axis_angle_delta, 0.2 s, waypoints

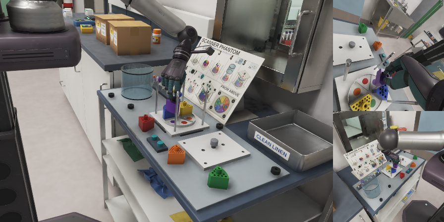R 487 19 911, -4 -4 -100, -73 -68 6, 6, tips 15 35 125, 24 57 126, 6 57 125, -10 43 56, -22 42 51. Base. Camera 48 -814 1317, 39 81 -44, 91 -41 6

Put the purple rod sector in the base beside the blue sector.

position: 0.0 0.1 -3.2; rotation: -0.18 -0.20 0.96 3.6; gripper: 0.0; thumb: 0.0 1.3 -0.4; index: -0.2 -0.7 -0.2; middle: -0.1 -0.6 -0.3; ring: 0.0 0.0 0.0; little: 0.0 0.0 0.0
base: 0.1 -0.1 0.0
